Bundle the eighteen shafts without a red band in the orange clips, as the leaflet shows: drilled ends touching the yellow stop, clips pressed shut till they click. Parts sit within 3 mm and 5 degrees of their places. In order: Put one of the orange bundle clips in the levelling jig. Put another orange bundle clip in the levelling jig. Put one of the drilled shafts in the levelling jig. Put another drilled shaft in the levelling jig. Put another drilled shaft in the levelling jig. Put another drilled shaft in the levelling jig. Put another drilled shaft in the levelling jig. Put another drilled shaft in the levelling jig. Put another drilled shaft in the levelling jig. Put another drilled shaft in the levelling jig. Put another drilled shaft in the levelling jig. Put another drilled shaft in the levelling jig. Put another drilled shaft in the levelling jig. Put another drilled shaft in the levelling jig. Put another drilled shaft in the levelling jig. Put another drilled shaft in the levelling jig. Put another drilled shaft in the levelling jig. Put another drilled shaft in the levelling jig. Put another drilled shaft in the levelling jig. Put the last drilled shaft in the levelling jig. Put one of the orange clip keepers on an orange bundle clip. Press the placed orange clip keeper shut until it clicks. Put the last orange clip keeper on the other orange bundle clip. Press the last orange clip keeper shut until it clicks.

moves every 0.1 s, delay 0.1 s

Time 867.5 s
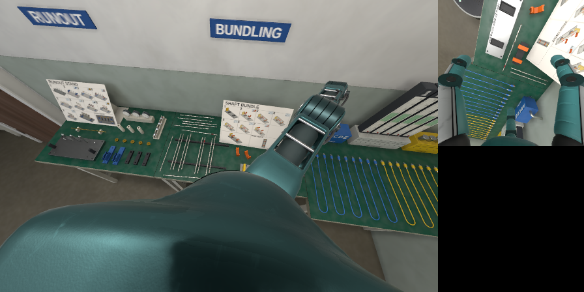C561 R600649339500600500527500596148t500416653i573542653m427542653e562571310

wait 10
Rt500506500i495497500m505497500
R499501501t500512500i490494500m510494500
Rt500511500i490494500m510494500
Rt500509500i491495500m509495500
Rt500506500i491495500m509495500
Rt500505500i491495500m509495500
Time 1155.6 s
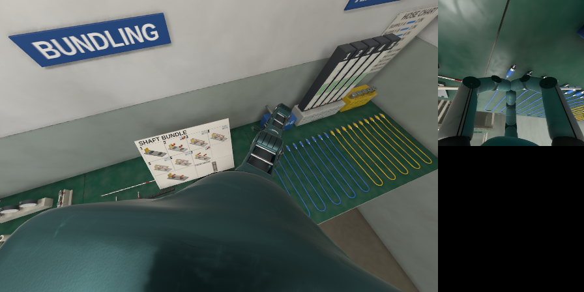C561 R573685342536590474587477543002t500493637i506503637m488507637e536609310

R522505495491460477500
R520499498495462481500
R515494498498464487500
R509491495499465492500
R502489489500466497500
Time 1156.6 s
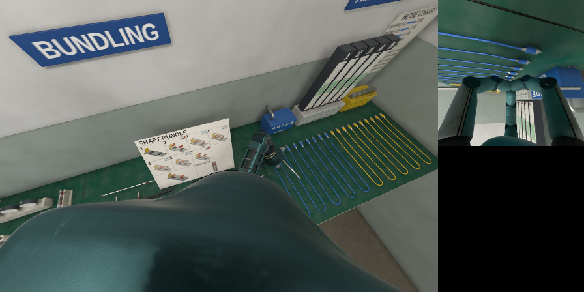C561 R579678330547578540473469591002t500493637i506503637m488507637e515642266

R484490478479467515500
R486494481474467514500
R489499486472469512500
R492505491472472509500
R495510495479480505500
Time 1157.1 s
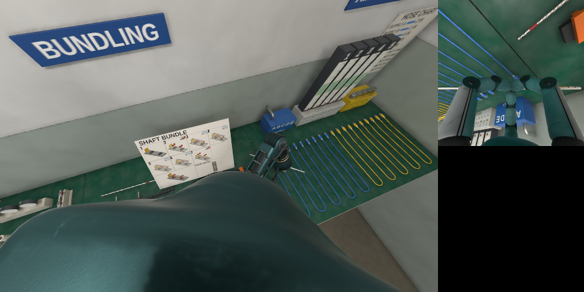C561 R570675319505598517429492570002t500493637i506503637m488507637e520640272

R497513497487488502500
R498513498494494501500
R499510500
R500506500
hold
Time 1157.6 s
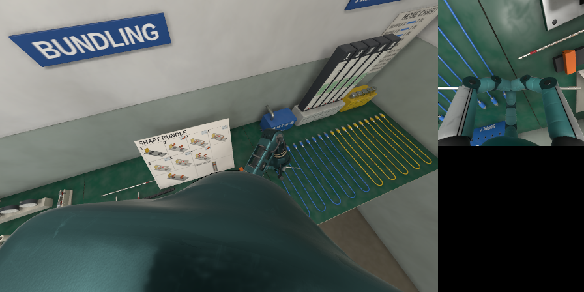C561 R568681317500600500418500558002t500493637i506503637m488507637e520639273

Rt500505496i492495493m509495494
hold
R500499500
R500495500e500495501
R500487500e500488501
R500480500e500481501
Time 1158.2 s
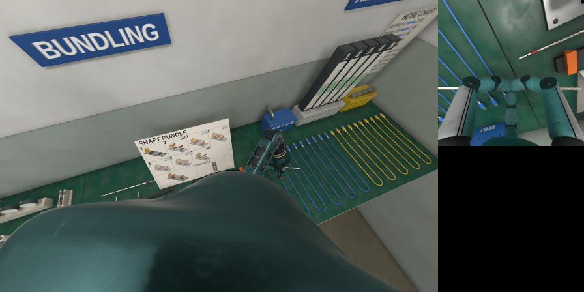C561 R568681317500600500418500558002t500493637i506503637m488507637e520639273

R500476500e500478501
R500474500e501478501
R500476500e500479501
R500483500e500480500
R500492500e499485499
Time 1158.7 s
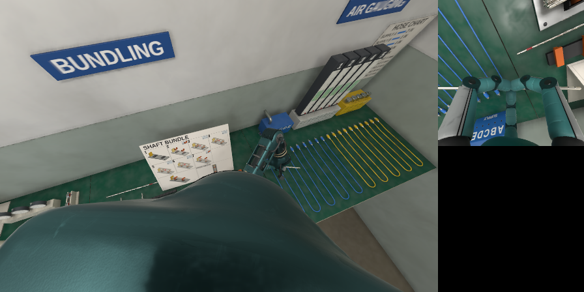C561 R568679317500600500418500558002t500493637i506503637m488507637e520638273

hold
hold
hold
hold
hold
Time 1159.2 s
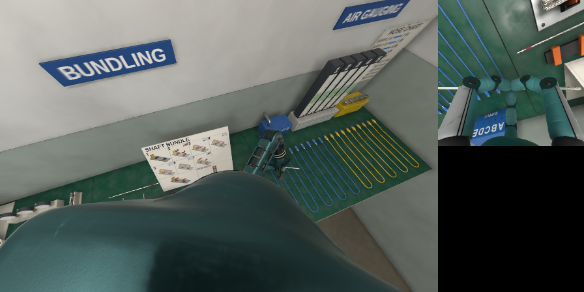C561 R568681317500600500418500558002t500493637i506503637m488507637e520639273

B493500505
B479500516
B464499529
R497497495 B453498538
B448498541
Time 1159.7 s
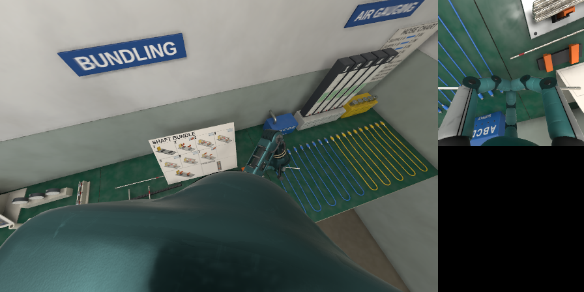C562 R568682317500600500418500558002t500493637i506503637m488507637e520639272

B449498539
B458499532
B473499521
R503502504 B488500510
B492500513
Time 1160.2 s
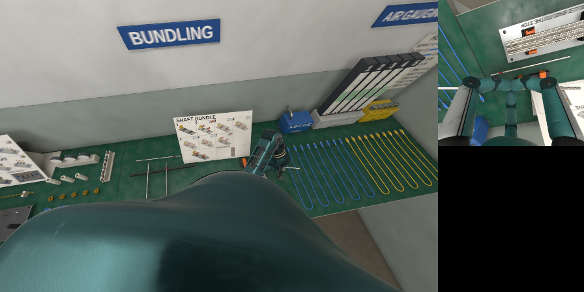C561 R568681318500600501418500558002t500493637i506503637m488507637e520640275

B485499527
R499499500 B475499546
B468498556
B466498559
R499499498 B468498554
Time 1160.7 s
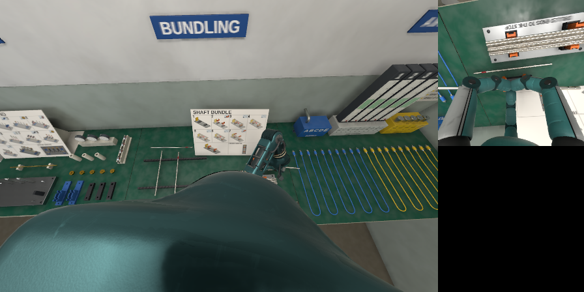C561 R569681318500600500418500558002t500493637i506503637m488507637e521639274

B475499543
B484499527
hold
R501500501
R501500500
